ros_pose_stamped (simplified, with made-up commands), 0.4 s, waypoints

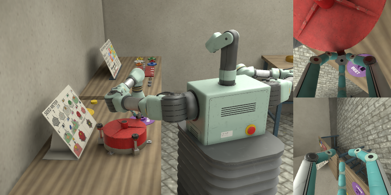R 557 -354 235, 79 -21 -58, -35 61 -71, 38, tips 0 -27 147, 23 14 146, -23 13 146. L 586 216 116, 0 0 -100, 55 84 0, 25, tips 0 19 145, 18 -10 146, -18 -11 146. Base. Camera -939 618 844, 89 -27 -37, -30 -95 -3
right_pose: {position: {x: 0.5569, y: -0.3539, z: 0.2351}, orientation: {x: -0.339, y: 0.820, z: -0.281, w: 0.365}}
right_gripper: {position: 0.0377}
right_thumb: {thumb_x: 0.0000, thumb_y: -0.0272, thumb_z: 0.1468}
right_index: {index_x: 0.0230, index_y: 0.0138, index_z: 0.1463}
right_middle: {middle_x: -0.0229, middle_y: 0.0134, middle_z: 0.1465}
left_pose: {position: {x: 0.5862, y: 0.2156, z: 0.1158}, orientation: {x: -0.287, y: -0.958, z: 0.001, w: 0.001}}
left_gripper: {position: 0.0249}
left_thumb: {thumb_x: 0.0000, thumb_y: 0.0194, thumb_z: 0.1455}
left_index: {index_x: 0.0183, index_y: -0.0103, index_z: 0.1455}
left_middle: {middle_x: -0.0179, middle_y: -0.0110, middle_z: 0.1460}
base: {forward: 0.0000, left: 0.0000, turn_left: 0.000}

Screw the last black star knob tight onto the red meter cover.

right_pose: {position: {x: 0.5566, y: -0.3542, z: 0.2351}, orientation: {x: -0.338, y: 0.820, z: -0.281, w: 0.365}}
right_gripper: {position: 0.0375}
right_thumb: {thumb_x: 0.0000, thumb_y: -0.0268, thumb_z: 0.1460}
right_index: {index_x: 0.0230, index_y: 0.0140, index_z: 0.1462}
right_middle: {middle_x: -0.0229, middle_y: 0.0133, middle_z: 0.1463}
left_pose: {position: {x: 0.5869, y: 0.2149, z: 0.1177}, orientation: {x: -0.741, y: -0.671, z: 0.000, w: 0.002}}
left_gripper: {position: 0.0100}
left_thumb: {thumb_x: 0.0000, thumb_y: -0.0051, thumb_z: 0.1310}
left_index: {index_x: -0.0121, index_y: 0.0052, index_z: 0.1245}
left_middle: {middle_x: 0.0119, middle_y: 0.0107, middle_z: 0.1226}
base: {forward: -0.0001, left: 0.0002, turn_left: 0.000}
